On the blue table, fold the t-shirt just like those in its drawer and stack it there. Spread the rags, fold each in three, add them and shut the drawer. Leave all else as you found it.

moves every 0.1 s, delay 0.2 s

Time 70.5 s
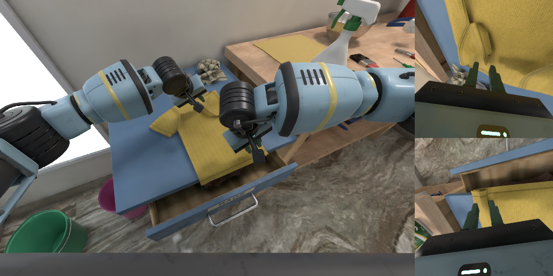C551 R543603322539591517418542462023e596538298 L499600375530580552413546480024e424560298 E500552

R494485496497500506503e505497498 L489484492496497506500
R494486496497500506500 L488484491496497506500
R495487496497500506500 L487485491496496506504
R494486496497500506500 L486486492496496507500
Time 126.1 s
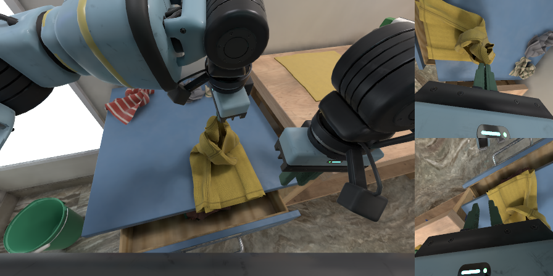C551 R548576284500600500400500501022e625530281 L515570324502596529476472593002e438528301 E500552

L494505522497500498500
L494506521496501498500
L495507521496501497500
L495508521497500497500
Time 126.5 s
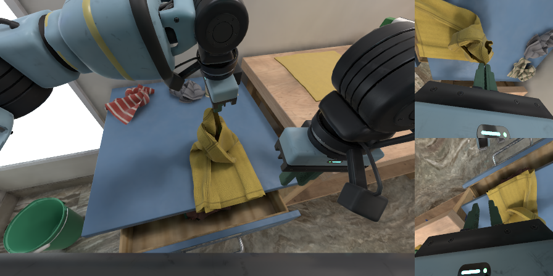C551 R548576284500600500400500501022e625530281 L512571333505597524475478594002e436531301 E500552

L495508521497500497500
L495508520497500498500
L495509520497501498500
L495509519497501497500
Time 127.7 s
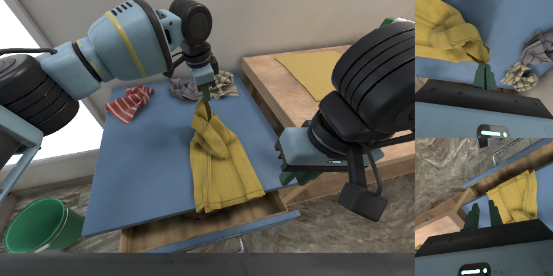C551 R548576284500600500400500501022e625530281 L506584358516598510476494597002e440542302 E500552

L497519513498500498500e510506501
L497520512498500499500
L497520511498500499500
L498519510
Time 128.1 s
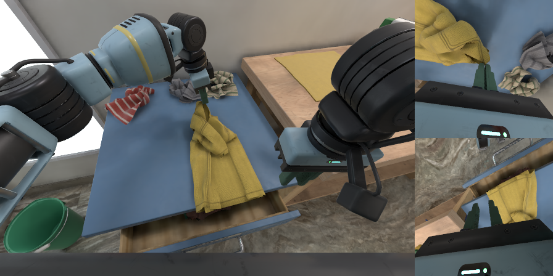C551 R548577284500600500400500501022e625530281 L505592364519598507476498597002e444545302 E500552

L498520509500500499500
L499520508
L498520507
L499517505
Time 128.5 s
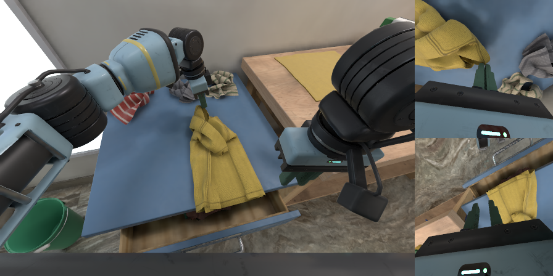C551 R548576284500600500400500501022e625530281 L504601368520598505476500597002e449549302 E500552

L499512504
L499506501
L500502500
hold
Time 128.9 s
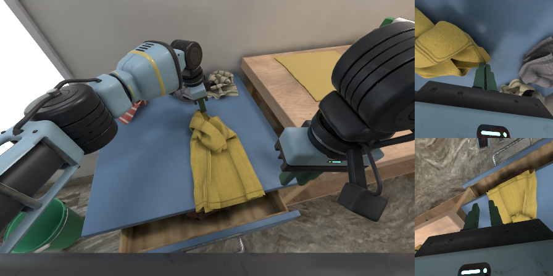C551 R548576284500600500400500501022e625530281 L504607370520598505476500597002e452552301 E500552

hold
hold
L500502501
L499505503
L499506503
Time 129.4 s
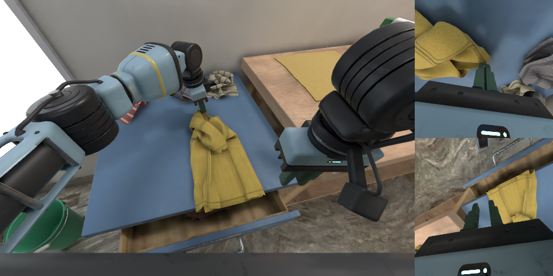C551 R548576284500600500400500501022e625530281 L503608370520598505476500597002e452552301 E500552

L499505503
L500503502
hold
hold
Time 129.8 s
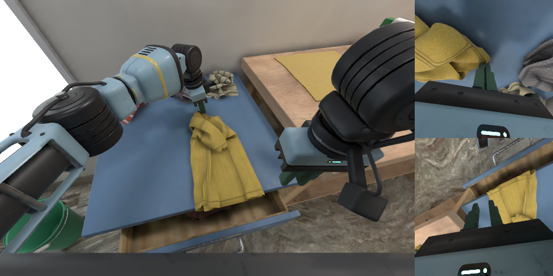C551 R548576284500600500400500501022e625530281 L503610371520598505476500597002e454553301 E500552

hold
L500500500500500500518
hold
hold
hold
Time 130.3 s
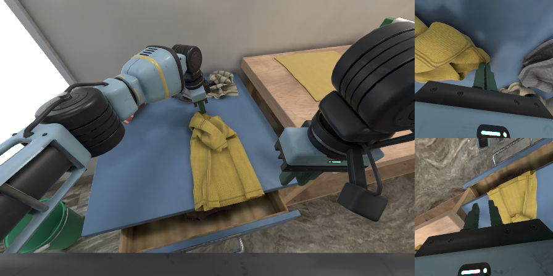C551 R548576284500600500400500501022e625530281 L503610371520598505476500597011e454553301 E500552

hold
hold
L499493500
L497486500
L496478500
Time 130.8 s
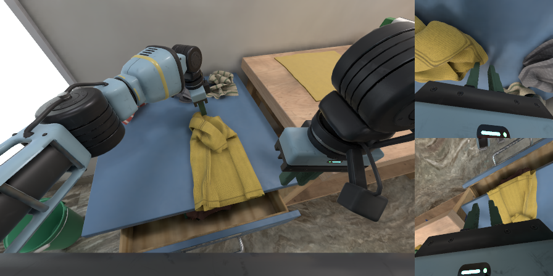C551 R548576284500600500400500501022e625530281 L503609371520598505476500597020e454552301 E500552

L496475499
L495475498499496501500
L496476497499492501504e490485502
L496477495498488501500
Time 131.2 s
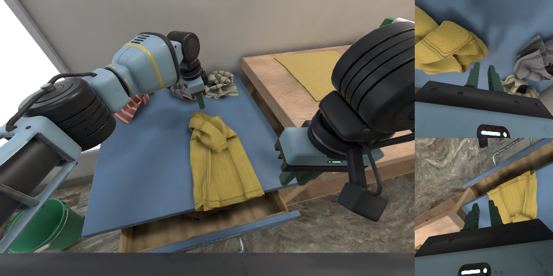C551 R548576284500600500400500501022e625530281 L502600371520598505475500597020e451549302 E500552

L496478493498485502503
L497480491498483502500
L497481489498482502500
L497482487498482501500
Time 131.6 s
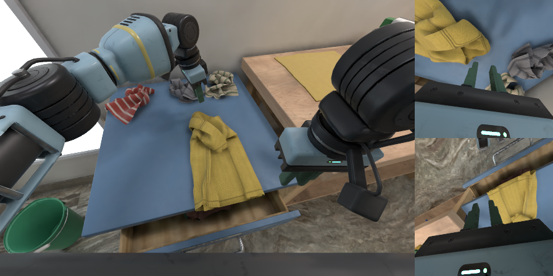C551 R548576284500600500400500501022e625530281 L500591368517598507457501590027e447543302 E500552

L498483486498483501503
L499488488498487502500
L500492491498491501500
L500496495
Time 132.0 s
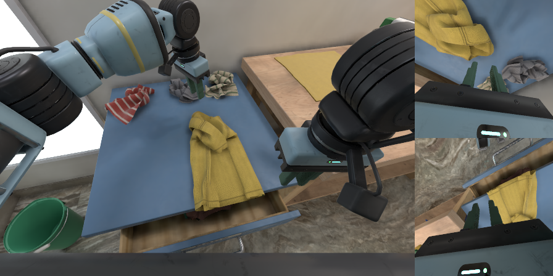C551 R548576284500600500400500501022e625530281 L499583363513599508435502576030e440540302 E500552

hold
L500500500500500500500
hold
L500501500500499500500
L501501498499496500500
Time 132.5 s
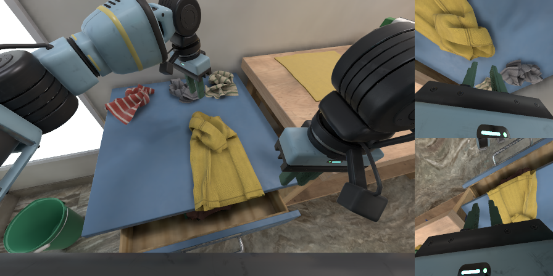C551 R548576284500600500400500501022e625530281 L499582361512599508431502572030e439539302 E500552

L503500495499491500503
L505500492498487500500e498497499
L505501491498483500500
L506502490498482500500
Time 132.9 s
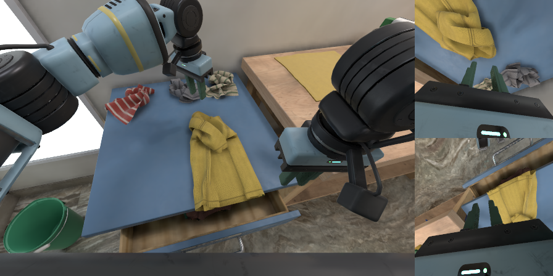C551 R548576284500600500400500501022e625530281 L500582359511599508425503566033e439539302 E500552

L507503489498481500500
L507503489497481500500
L507503489497482500503
L508504490498482500500
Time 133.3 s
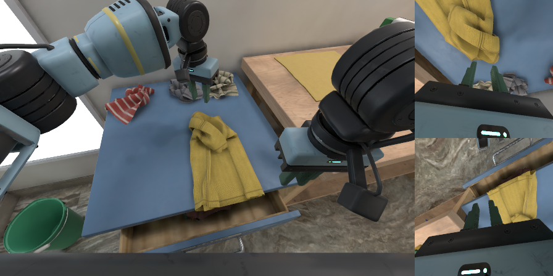C551 R548576284500600500400500501022e625530281 L503583355509599507408505539033e439539302 E500552

L508504490498482500500
L507505490497481500500
L507505489497481500500e502499500
L508506489498482500500
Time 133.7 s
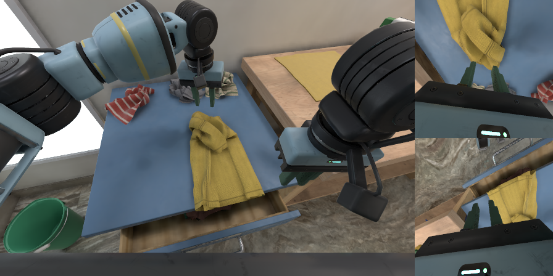C551 R548576284500600500400500501022e625530281 L506584351507600506402506516036e440540302 E500552

L508506489498482501503
L509507489498481500500
L509507490498481500500
L508507489497482500500
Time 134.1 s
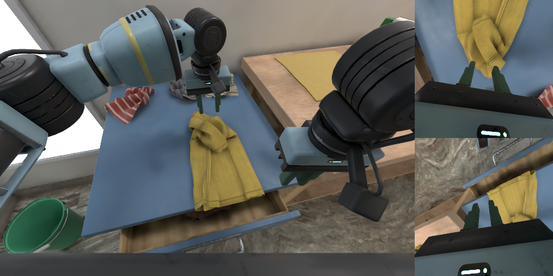C551 R548576284500600500400500501022e625530281 L509587346505600505401506488039e441540302 E500552

L508508489497482500500
L508510489498482501500
L508513489498482502500
L509517489498481502500
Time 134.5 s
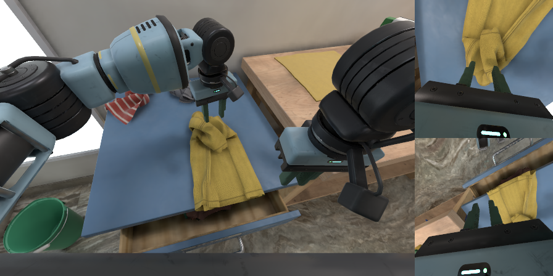C551 R548576284500600500400500501022e625530281 L513591341504600503409505458039e444543302 E500552

L509520489498482502500e510508500
L507517492498486502500e507505499
L505512494499490501500
hold
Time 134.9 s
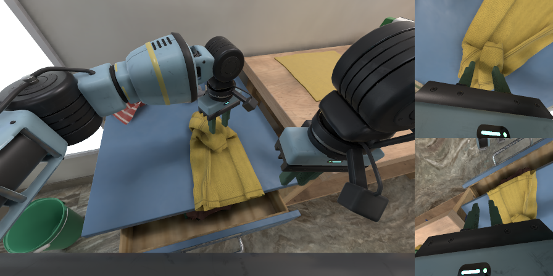C551 R548576284500600500400500501022e625530281 L516598337501600501421501438039e446546302 E500552

L501502499
L500500500500500500500
L500500500
L500500500
L500502500
L500504500
L500507499
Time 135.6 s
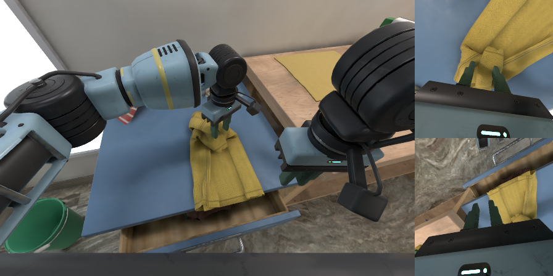C551 R548576284500600500400500501022e625530281 L517600336500600500425500433039e448547302 E500552

L501508499
L501509499
L501509498
L501509498
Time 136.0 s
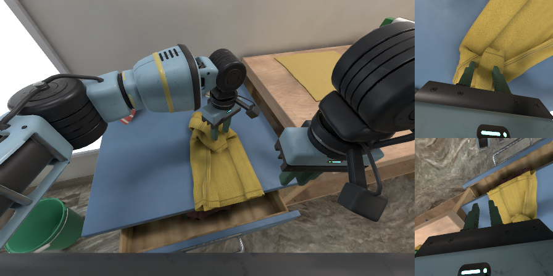C551 R548576284500600500400500501022e625530281 L517603335500600500425500433039e448549302 E500552

L500509499
L500507499
L500505499
hold
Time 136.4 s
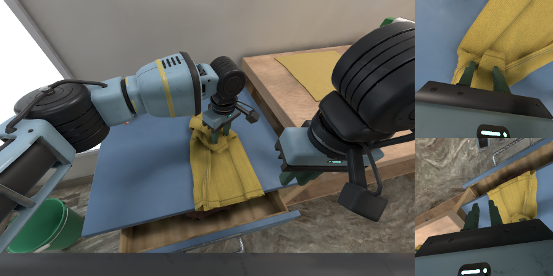C551 R548576284500600500400500501022e625530281 L518607335500600500425500433039e448551302 E500552

hold
hold
L500500500500500500492
hold
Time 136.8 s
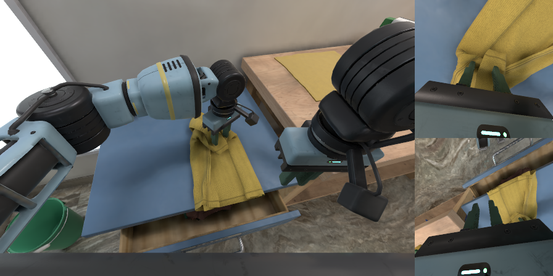C551 R548576284500600500400500501022e625530281 L518608335500600500425500433039e448551302 E500552

hold
L500500500500500500503
L500500500500500500494
L500500500500500500490
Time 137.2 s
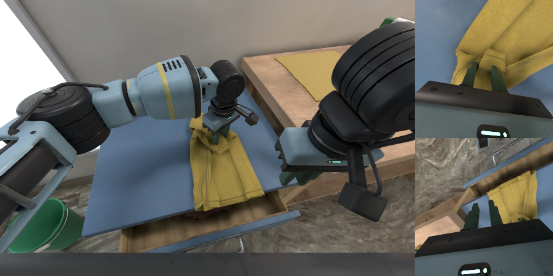C551 R548576284500600500400500501022e625530281 L518608335500600500425500433031e448551302 E500552

hold
L500500500500500500503
L500500500500500500495
L500500500500500500490
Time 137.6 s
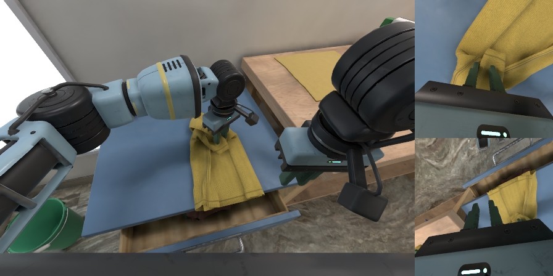C551 R548576284500600500400500501022e625530281 L518608335500600500425500433024e448551302 E500552

hold
L500500500500500500504
L500500500500500500496
hold
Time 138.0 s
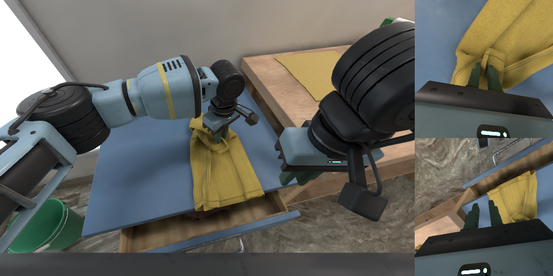C551 R548576284500600500400500501022e625530281 L518608335500600500425500433019e448551302 E500552

hold
hold
L500500500500500500494
L500500500500500500494
L500500500500500500495
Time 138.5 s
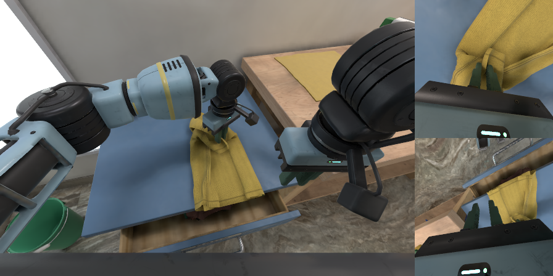C551 R548576284500600500400500501022e625530281 L518608335500600500425500433012e448551302 E500552

hold
hold
hold
hold
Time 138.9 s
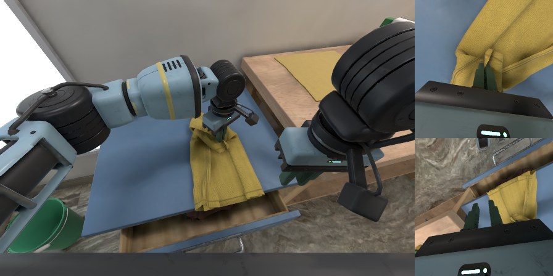C551 R548576284500600500400500501022e625530281 L518608335500600500425500433003e448551302 E500552

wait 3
L499496501500502500500
L498492502500504500500
L496487504500505500500
L495484505500507500500
L495483505500507500500
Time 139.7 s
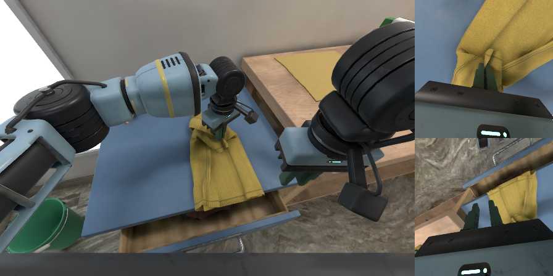C551 R548576284500600500400500501022e625530281 L517605335500600500422500437003e447550302 E500552

L495483505500507500500
L495483505500508500500
L495483505500508500500e496488500
L496487504500506500500e497489500
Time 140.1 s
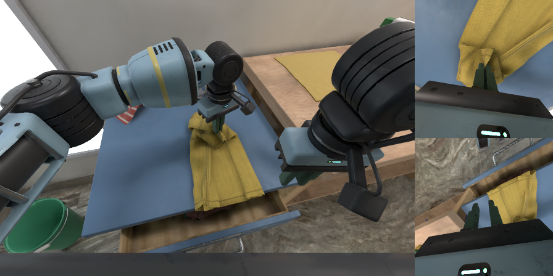C551 R548576284500600500400500501022e625530281 L515598337500600500417500445003e447547302 E500552

L498491503500504500500
L499496501
hold
hold
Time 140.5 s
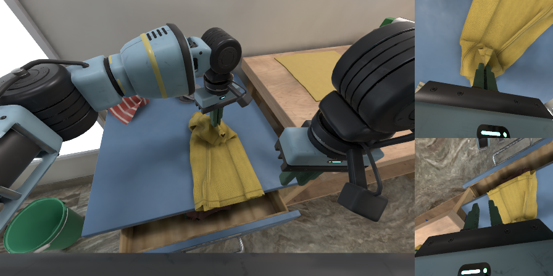C551 R548576284500600500400500501022e625530281 L513593339500600500412500452003e446543302 E500552

hold
L496496502500503500500
L492491505500506500500
L488486508501509500500
L485484509501511500500
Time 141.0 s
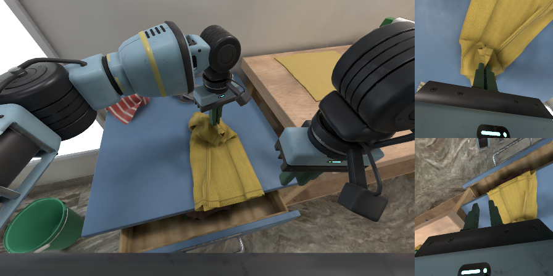C551 R548576284500600500400500501022e625530281 L512592339500600500411500454003e445543302 E500552

L483484509501513501500
L482486509501513501500
L482487509501512501500
L482488508501512501500
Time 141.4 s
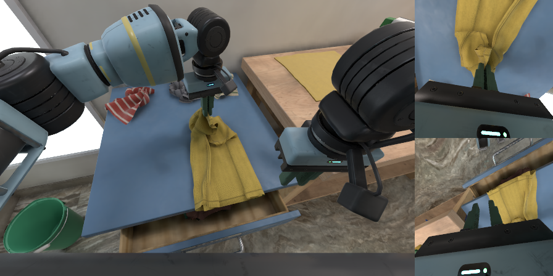C551 R548576284500600500400500501022e625530281 L506585343499600502405500470003e442539302 E500552

L482490508501512500500
L482492508502512500500
L482495507502512501500
L482497506501512501500
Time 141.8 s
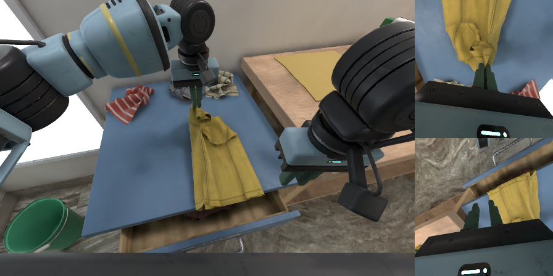C551 R548576284500600500400500501022e625530281 L497580347499600504401499489003e435537301 E500552

L481499506501512501500e485496497
L480500506501512501500
L479501505501512501500
L478504505500512501500
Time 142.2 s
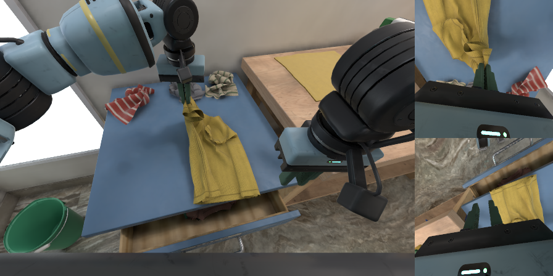C551 R548577284500600500400500501022e625530281 L490580349498600506400498505003e430536301 E500552

L478505505501512501500
L478506504501512501500
L478506503501512501500
L478507503501512502500
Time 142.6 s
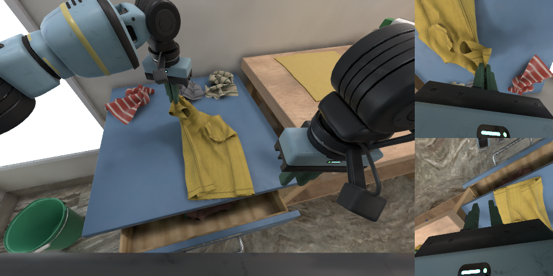C551 R548577284500600500400500501022e625530281 L481581351498600507403496523003e423537299 E500552

L478508503501512502500
L478508502501512501500
L479508501501512501500
L480508499501512501500e484501494
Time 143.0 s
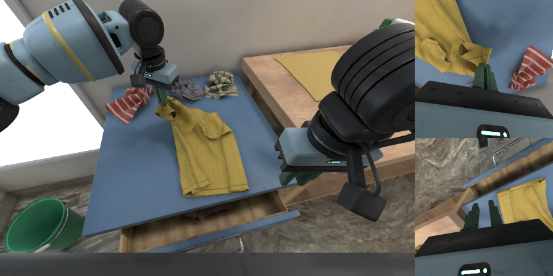C551 R548577284500600500400500501022e625530281 L470585353497600509409494542003e414539297 E500552

L482510499501510501500e484501493
L482510499501509501500
L482511498501508501500
L482512498500508501500
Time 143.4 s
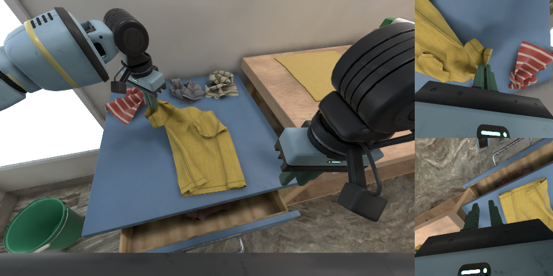C551 R548576284500600500400500501022e625530281 L463588352497599511416492554003e409540294 E500552

L483514498500508502500
L483516497501508502500
L484516496501507501500
L484516496501507501500
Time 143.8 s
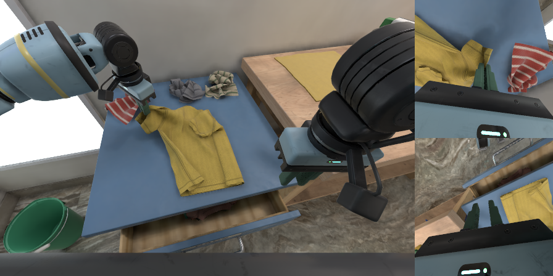C551 R548576284500600500400500501022e625530281 L454595351497599512425489565003e402543291 E500552

L488513497501506501500
L492509498500504500500
L496505499500502500500
hold
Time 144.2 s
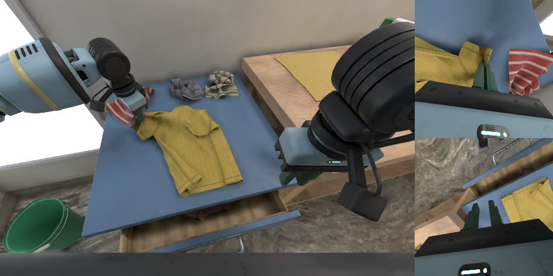C551 R548576284500600500400500501022e625530281 L449600350497599513430488571003e397546288 E500552

hold
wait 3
R493500508502500500500
R485501518504499500503
R477502527505498501500 L500500500
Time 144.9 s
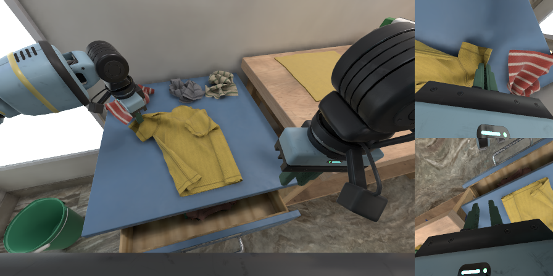C551 R548576284500600500400500501022e625530281 L449601350497599513431488571003e397546287 E500552

R473502533507498501500
R471503536508498501500
R471504537508498501503e475499516
R473505538508498501500e476498514
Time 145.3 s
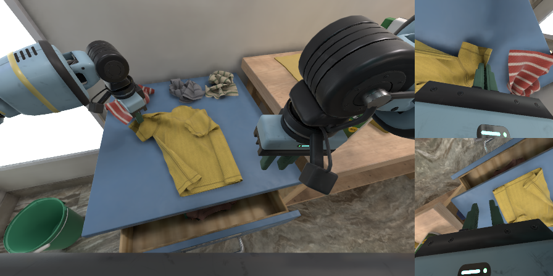C551 R540577294499600507400499499025e616531287 L449601350497599513431488571003e397546287 E500552

R475505539508498501500
R476506539508498502500
R476506539509498502503
R478507539509498501500
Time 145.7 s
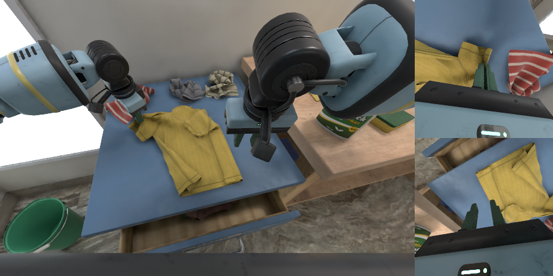C551 R527579312498598519400499495028e603531294 L449600350497599513431488571003e397546287 E500552

R479508540509499500500
R480509541509500500500
R481510541510500501500
R482511541510500501500
